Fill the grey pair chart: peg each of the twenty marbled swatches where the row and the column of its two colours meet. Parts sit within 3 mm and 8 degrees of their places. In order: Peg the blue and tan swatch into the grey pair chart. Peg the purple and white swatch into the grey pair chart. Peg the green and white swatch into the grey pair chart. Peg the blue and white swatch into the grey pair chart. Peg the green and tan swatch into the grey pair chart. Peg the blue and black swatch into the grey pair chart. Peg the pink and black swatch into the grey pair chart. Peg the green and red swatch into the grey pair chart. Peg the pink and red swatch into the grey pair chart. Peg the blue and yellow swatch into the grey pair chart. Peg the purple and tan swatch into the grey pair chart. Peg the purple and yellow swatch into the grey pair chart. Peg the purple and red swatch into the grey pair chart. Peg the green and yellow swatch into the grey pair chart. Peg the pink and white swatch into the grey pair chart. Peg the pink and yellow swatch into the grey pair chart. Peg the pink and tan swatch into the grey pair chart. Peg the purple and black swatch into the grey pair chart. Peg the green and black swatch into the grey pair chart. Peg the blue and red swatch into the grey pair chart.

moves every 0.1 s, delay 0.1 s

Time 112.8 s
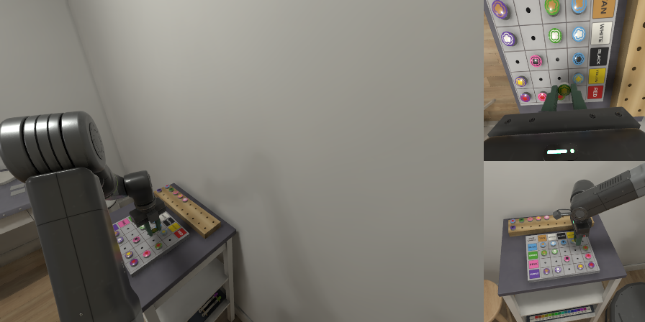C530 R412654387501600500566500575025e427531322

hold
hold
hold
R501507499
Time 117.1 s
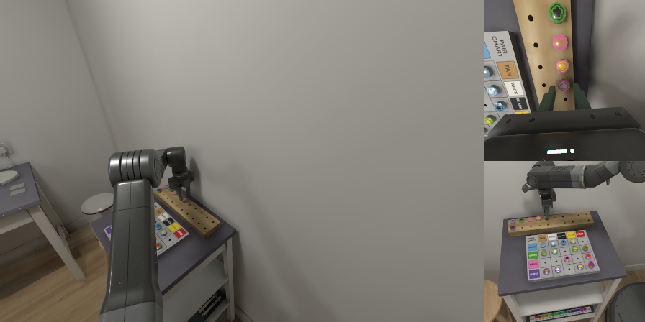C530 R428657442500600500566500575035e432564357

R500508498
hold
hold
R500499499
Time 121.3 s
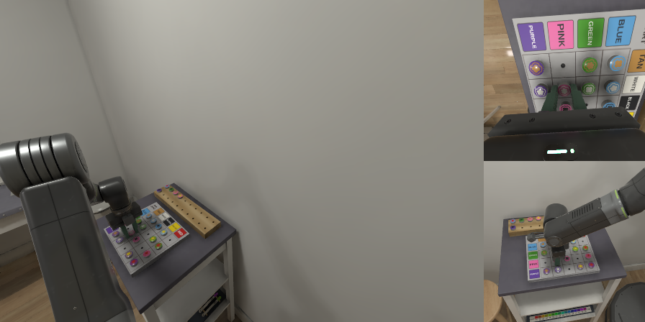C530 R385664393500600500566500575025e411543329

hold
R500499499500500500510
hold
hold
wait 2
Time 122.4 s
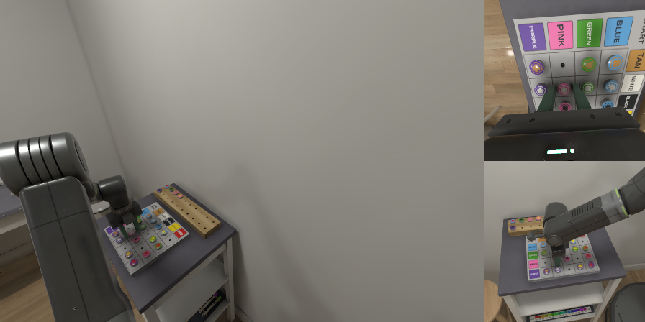C530 R385661393500600500566500575035e412541328

R516479524
R523489536
R527497543
R528499545
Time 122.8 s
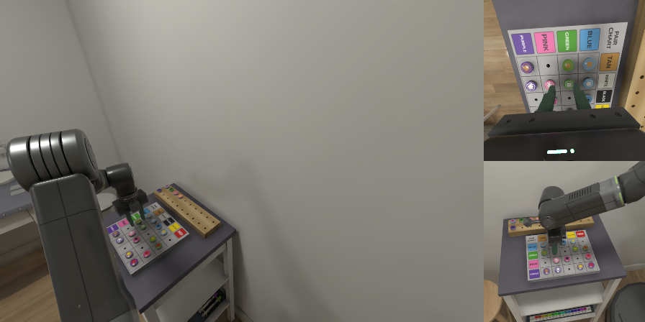C530 R391654403500600500566500575035e416542332

R528499544
R528500544
R528500544
R528499544
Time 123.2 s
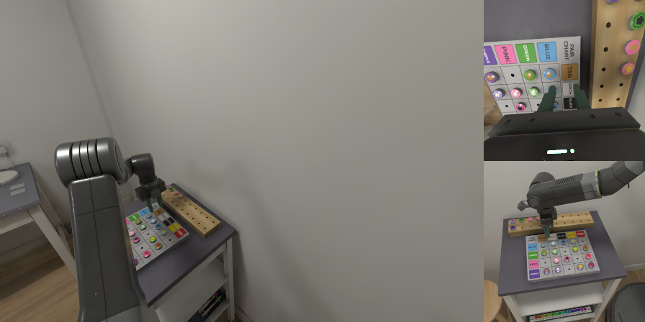C530 R404654423500600499566501575035e421551343

R527499544
R527500542
R523501535
R516502525
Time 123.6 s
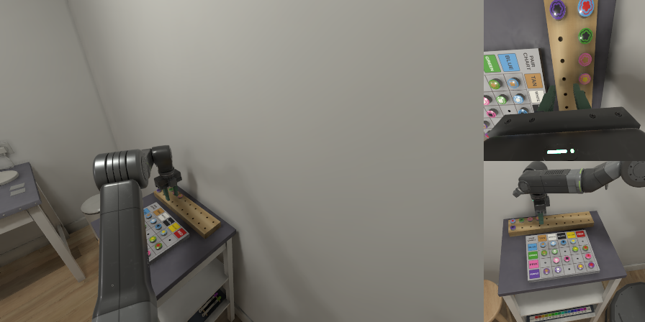C530 R417654444500600499566501575035e427568358

R509502514
R504501505
hold
hold
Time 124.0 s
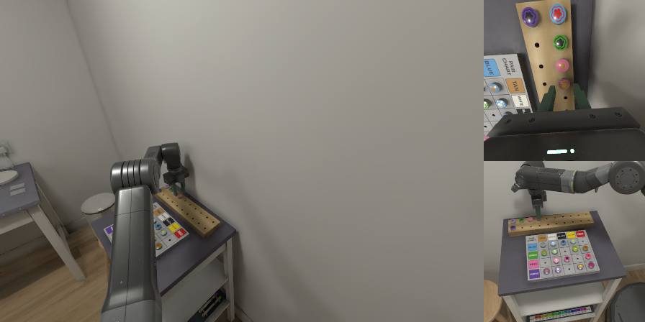C530 R420655449500600499566501575035e428572360

hold
hold
R500506499
R500514499
R500516499
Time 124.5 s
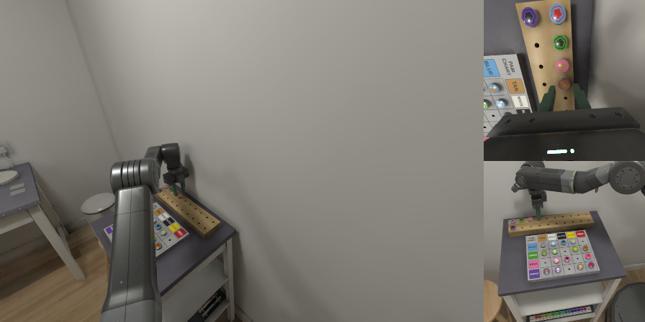C530 R420656449500600500566500575035e428572361

R500511499
R500505499
hold
hold
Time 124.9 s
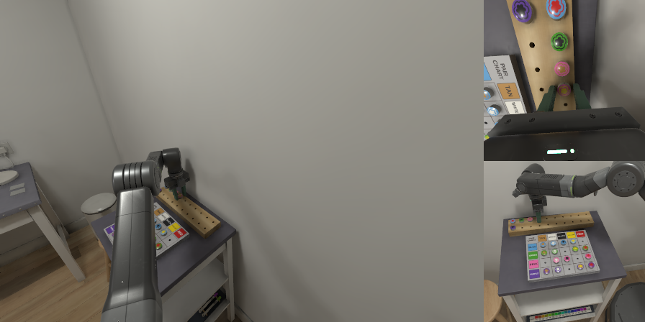C530 R420662449500600499566500575035e428575362

R500498499501500500465
hold
hold
hold
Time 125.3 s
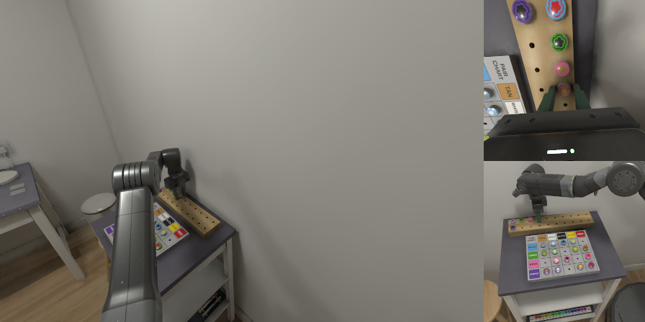C530 R420661450500600500566500575026e428574361

hold
hold
R500490498
R499481496
R497477487
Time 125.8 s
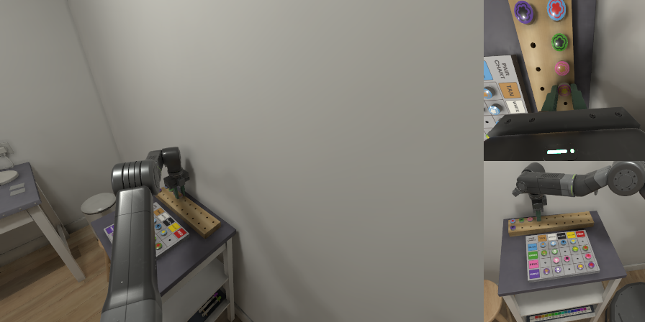C530 R420659449500600500566500575025e428574361

R495480476
R491486463
R489494454
R488498449
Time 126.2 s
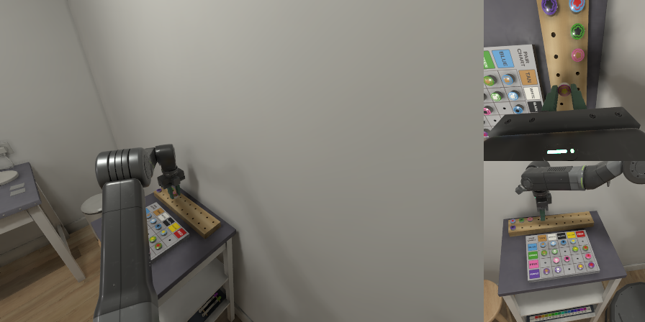C530 R416653435500600501566499575025e427557350

R488498449
R487498449
R488499450
R488499450
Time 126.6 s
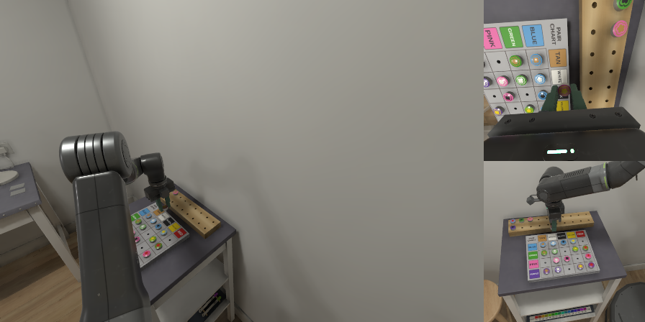C530 R411652414500600501566499575025e425543337

R488499450
R488499450
R488499450
R488500451
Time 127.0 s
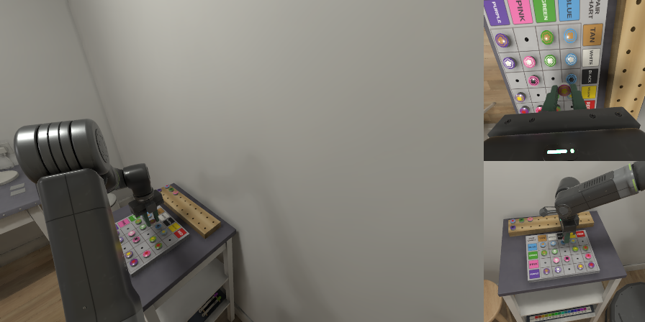C530 R406652395500600501566499575025e424536327

R489502454
R492506466
R495508479
R498506491
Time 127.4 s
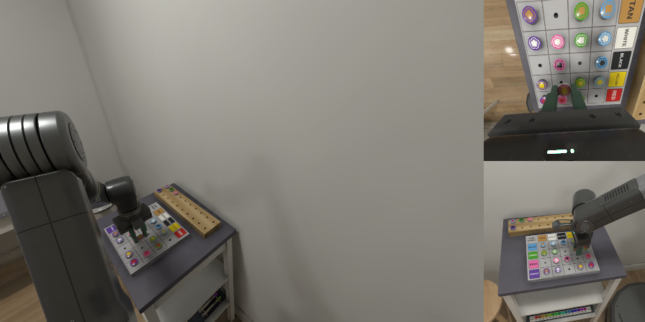C530 R402654379500600501566499575025e423530317

R500501497
hold
hold
R500507499
R500515499
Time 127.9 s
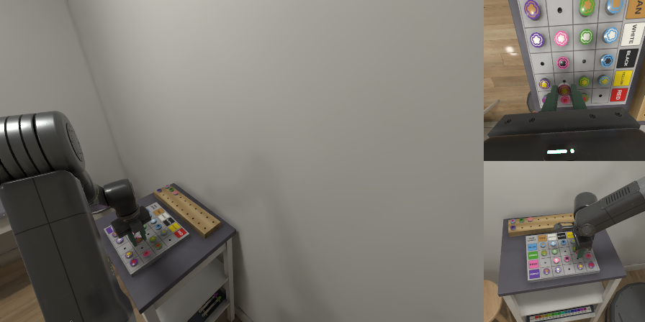C530 R402655377500600500566500575025e422530317

R500515499
R501511499
R501509499
R500509499
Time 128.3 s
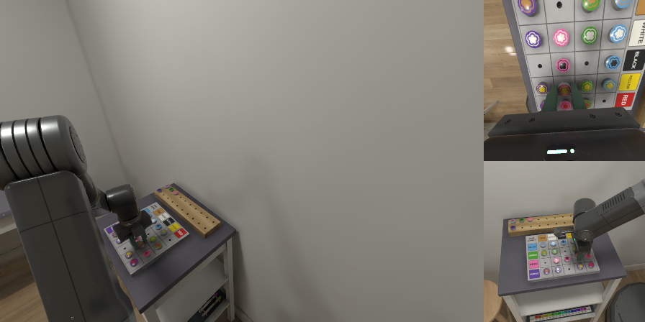C530 R402661377500600500566500575025e420532320

R500505499
hold
hold
R500499499500500500510
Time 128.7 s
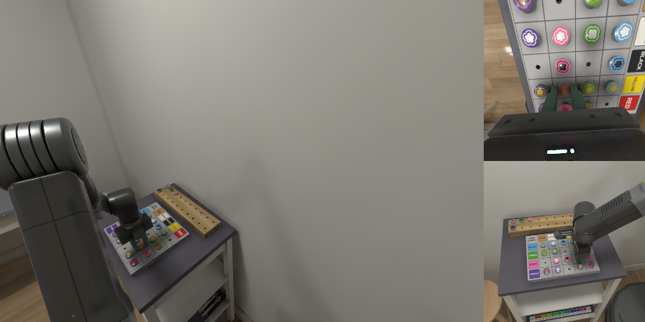C530 R402664377500600500566500575025e419533321

hold
hold
hold
hold
hold
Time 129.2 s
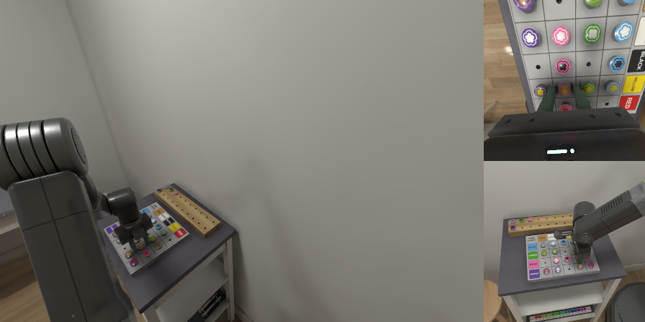C530 R402664377500600500566500575035e419533321

R501495499
R501487499
R501480505
R502476516
R504480530500500501500
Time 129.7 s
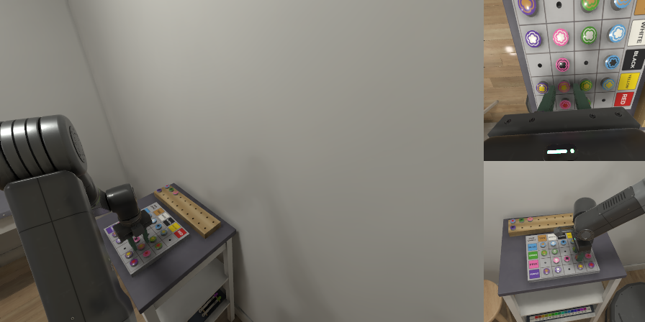C530 R402659378500600500566500575035e421532319

R506489543
R507497551
R507500554
R508500553501501500500
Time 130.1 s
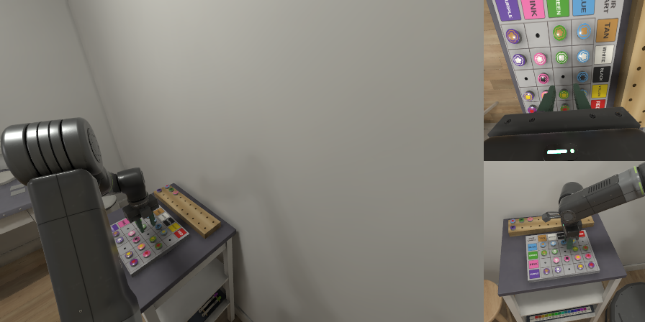C530 R404654395499600500566501575035e423536327

R508499552
R507499553501500501500
R507499553
R507499553
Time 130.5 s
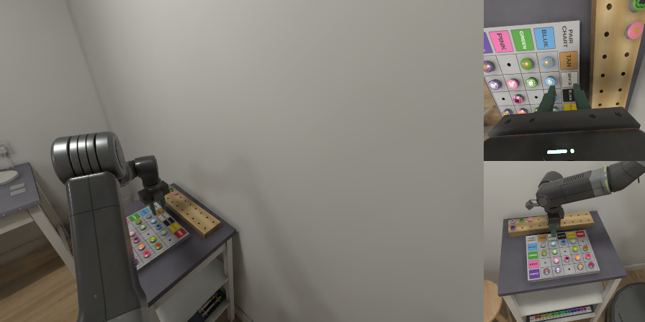C530 R407654419499600500567501575035e424547341

R507499552502500500500
R507500552
R506499550501500501500
R505501543501500501500
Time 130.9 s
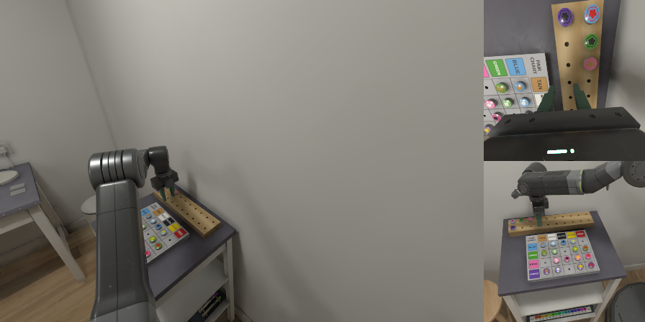C530 R410654442498600501566500575035e424564354

R504502531
R502502518
hold
hold
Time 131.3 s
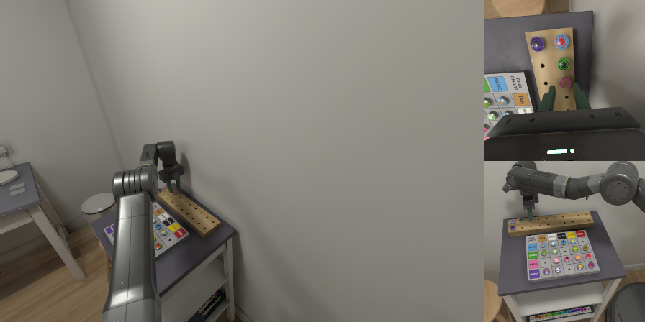C530 R412655456498600501566501575035e425582364

hold
hold
R500507499
R500514499
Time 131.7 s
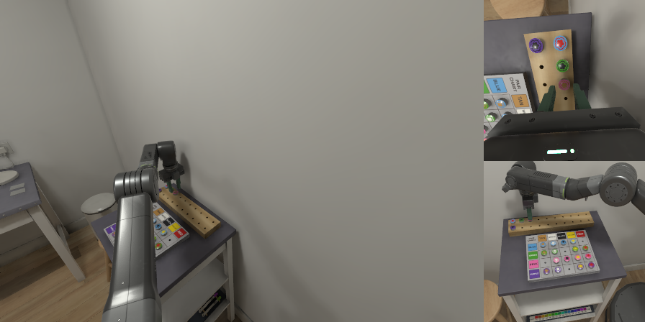C530 R412655456498600502566500575035e425583364

R500515499
R500510499
R500505498
hold
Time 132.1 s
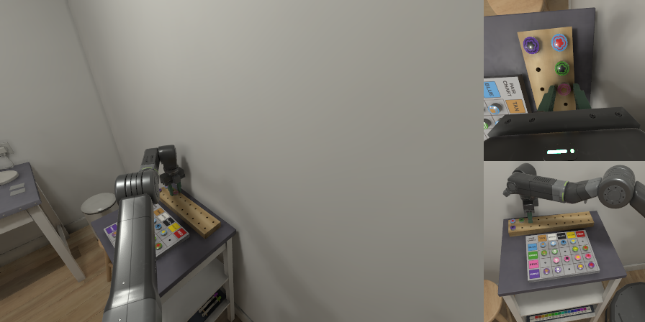C530 R412661456498600502566500575035e425585365

hold
R500498499501500500465
hold
hold
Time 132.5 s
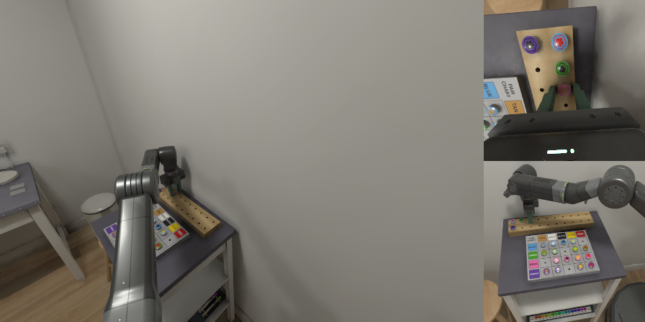C530 R412662456498600502566500575035e425584364

hold
hold
hold
hold
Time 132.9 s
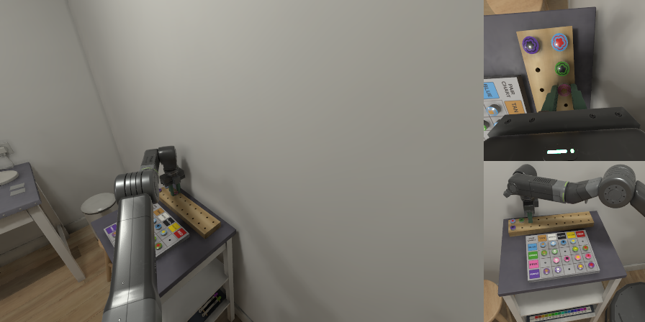C530 R412661456498600503566500575025e425584364

hold
R500490499
R499481497
R494476488
R487480477
R479486466
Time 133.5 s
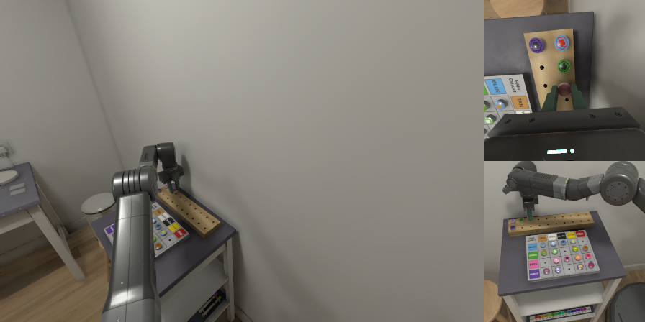C530 R411656454498600502566500575025e424579362

R474494458
R472497454
R472499454
R472499454
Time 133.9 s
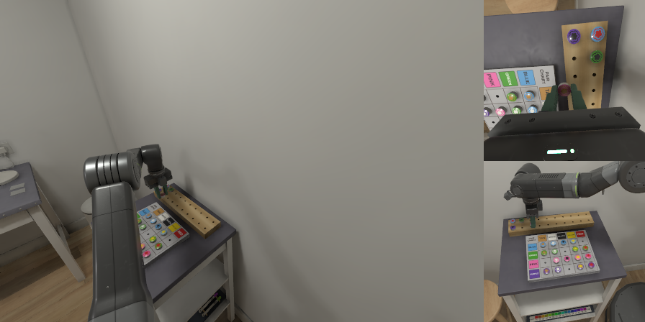C530 R401652438498600503566499575025e420562351

R472499454
R472498454
R472499455
R473500456
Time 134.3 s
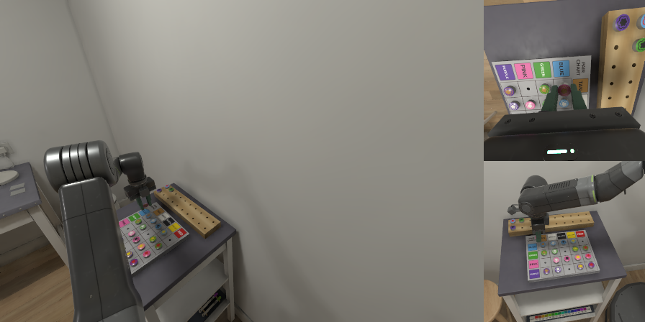C530 R387652417498600503566499575025e414548336

R475502459
R481505469
R489508481
R495506491
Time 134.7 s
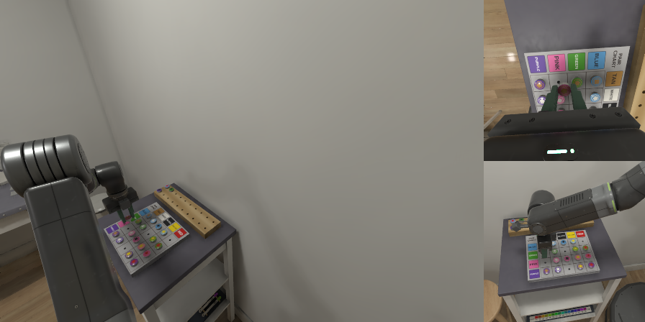C530 R378654403498600503566499575025e410544330

hold
hold
hold
hold
R501507499
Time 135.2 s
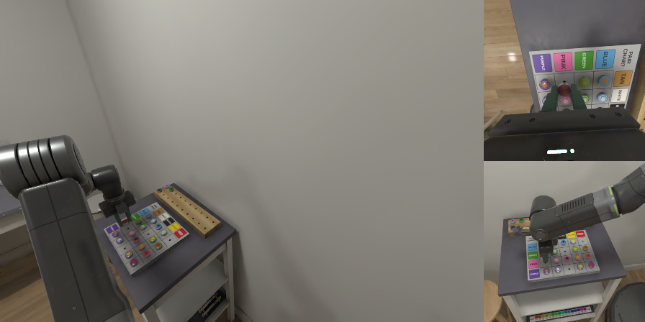C530 R377655401498600503566500575025e409544329

R501515499
R500516499
R500511499
R500509499
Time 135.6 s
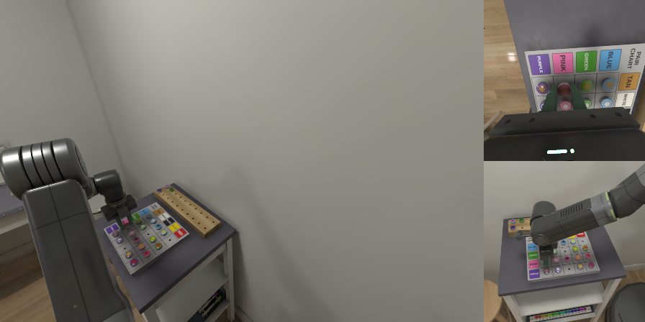C530 R377661401498600502566500575025e408547331

R500508499
R500505500
hold
hold
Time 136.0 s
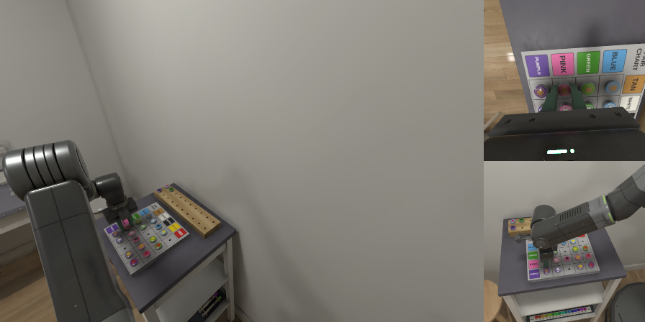C530 R377664401498600502566500575025e407548332

hold
R500499499500500500510
hold
hold
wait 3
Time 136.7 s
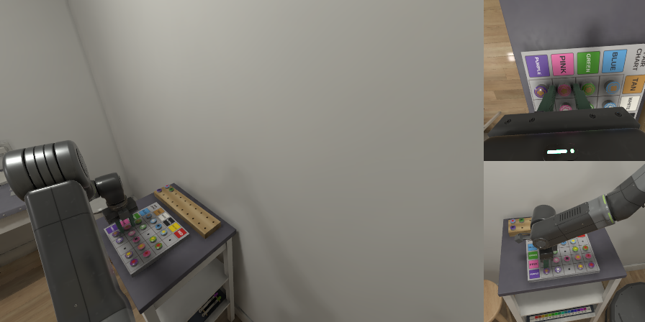C530 R377664401498600502566500575035e407548332

R501495499
R501487499
R501480504501500501500
R502475513502500503500
R506479526502500503500
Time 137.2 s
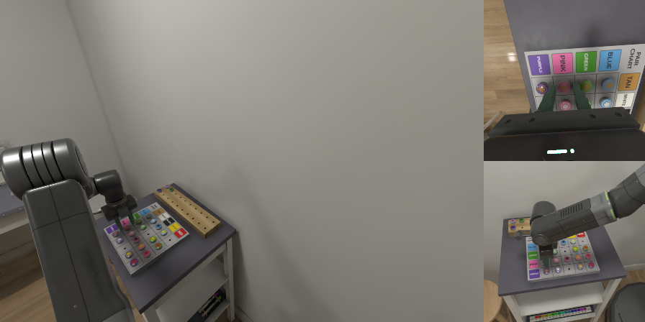C530 R377659402497600503566500575035e409546331

R509488539503500503500
R509496546503500503500
R510498548503500503500
R510499548503500503500
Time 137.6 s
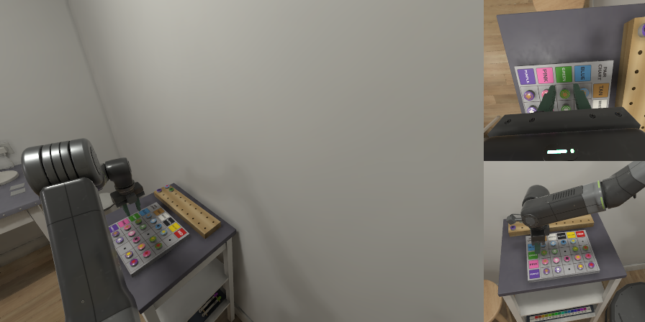C530 R380653417492599507566500575035e412550337

R510499548503500504500
R510499548504500504500
R510499548504500503500
R510499547503500503500
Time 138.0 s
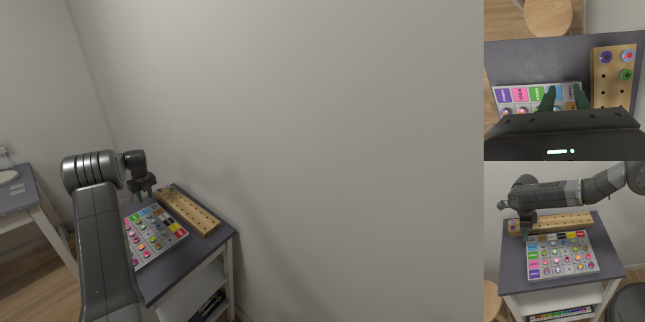C530 R384653438487599511566500575035e415561348

R509500545503500504500
R508501538504500504500
R505502528504500503500
R503501516503500502500
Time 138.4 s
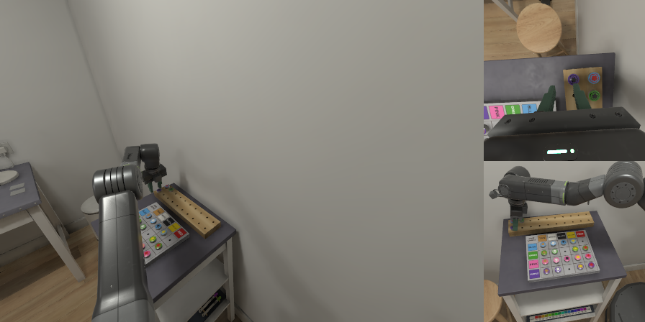C530 R388654457482597515566501575035e417578359

hold
hold
hold
hold
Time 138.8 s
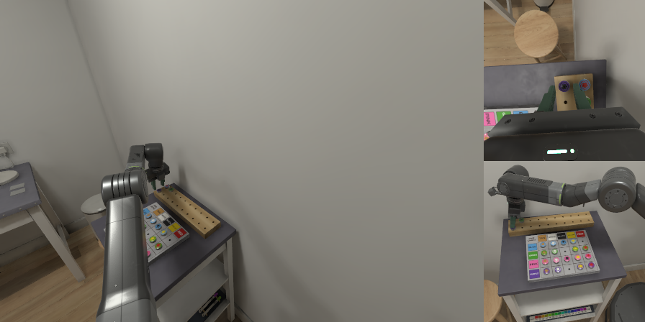C530 R389654462481597517566500575035e418583362

R499507499
R499514499
R500516499
R500511499
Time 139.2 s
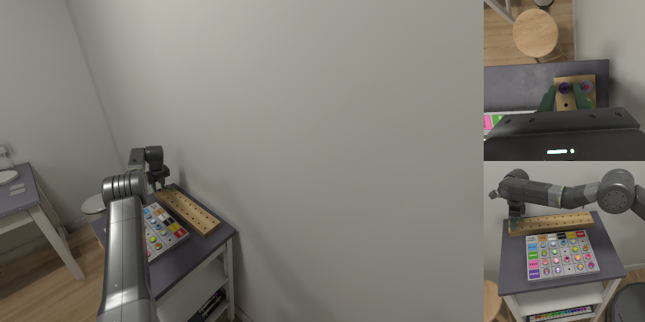C530 R389659462481597517566500575035e418585362

R500505498
hold
hold
R501498499500500500465
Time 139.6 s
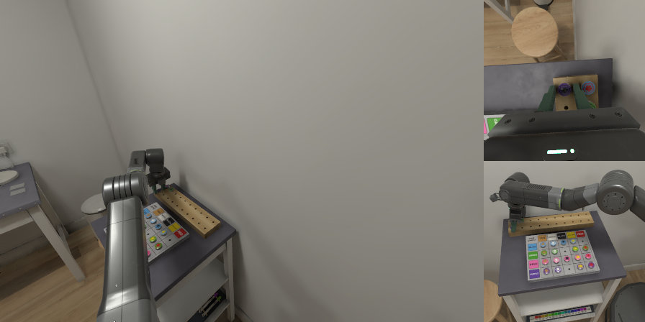C530 R389661462481597517566500575035e418585362

hold
R500499499
hold
hold
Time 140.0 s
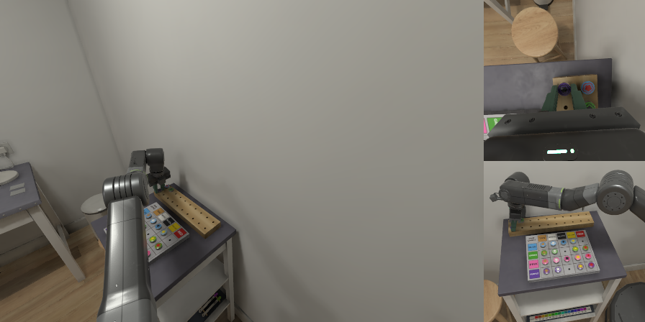C530 R389661462481597517566500575025e418585362

hold
R500490499
R500481497
R500476487
R500479474
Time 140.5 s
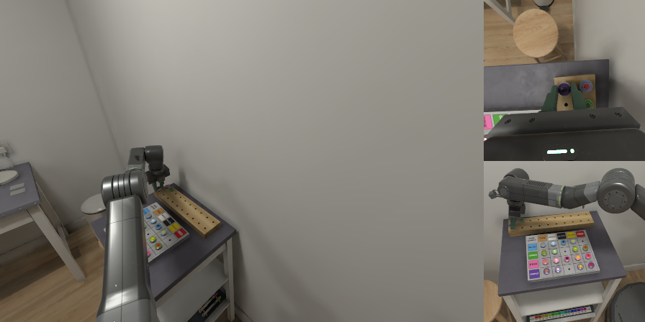C530 R389656461481597517566500575025e418584362

R499486461
R499494452
R498498448
R498498448
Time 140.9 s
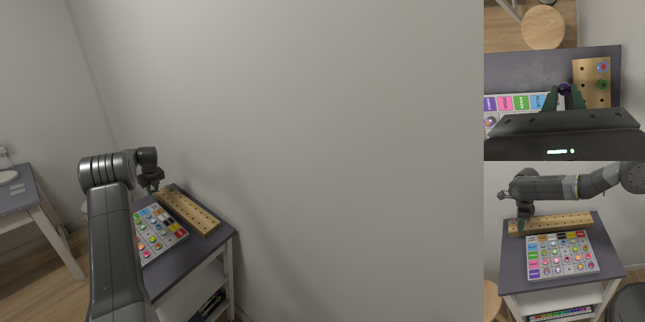C530 R388652444481597517566500575025e419563351

R498499448
R499499448
R499499448
R498499448
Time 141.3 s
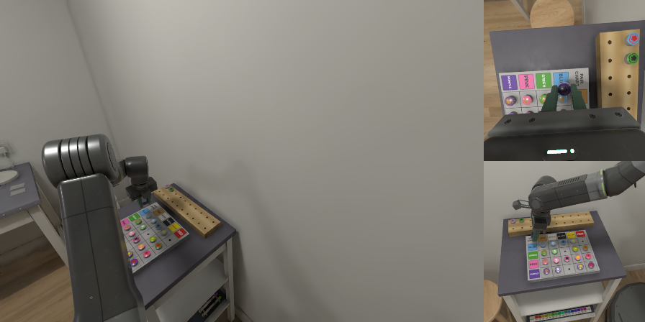C530 R387652423481597517566500575025e419547338

R498499448
R499499449
R499499449
R499500449
